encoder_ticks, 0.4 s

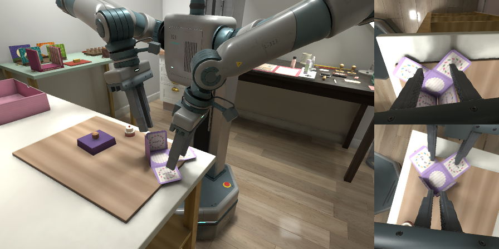R joints 109 -5 -103 82 -61 66 -27, 523 222 108, -9 24 -97, 95 31 -2, 15. L joints -42 123 28 123 109 -48 -28, 501 324 40, 8 -24 -97, 95 30 0, 57. Torso joints 565. Camera 861 654 404, -68 -57 -47, -66 75 4
3288,1990,881,2983,1349,2799,1742,15,1573,3450,2362,3442,3293,1500,1732,57,565

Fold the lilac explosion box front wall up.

3238,2046,904,3043,1324,2695,1737,15,1547,3559,2336,3382,3275,1428,1758,57,565
